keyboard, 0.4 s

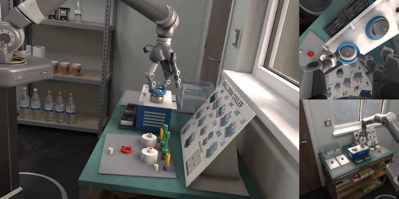R 74 307 1174, 1 100 1, 68 -2 73, 53, tips 0 -40 176, 30 94 176, 0 36 178, -30 95 176. Base. Camera 507, 3 31 95, 99 -11 0

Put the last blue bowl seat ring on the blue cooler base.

> d1 f4 s2 x15
